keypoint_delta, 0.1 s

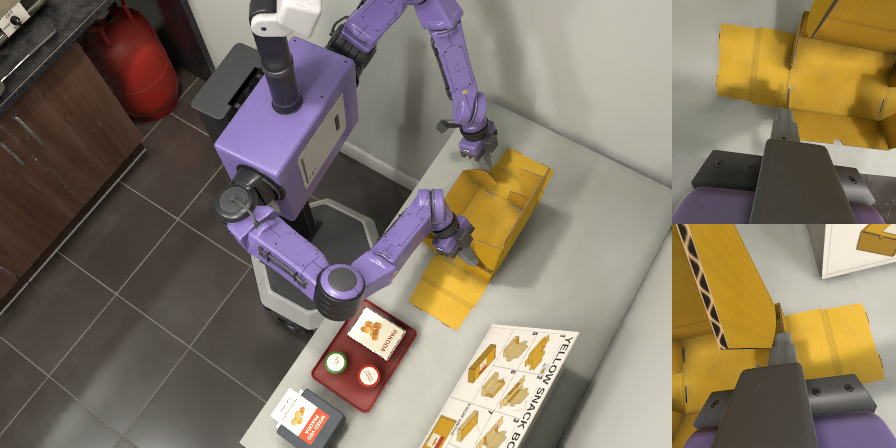R 221 1456 527, 50 78 -37, -59 0 -81, 0. L 274 1419 776, 29 93 -21, -59 0 -81, 0. Base. Camera 1531, -7 91 40, 100 8 0

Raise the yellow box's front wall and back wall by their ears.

R501502499500500501500500501 L502501499 B500500500
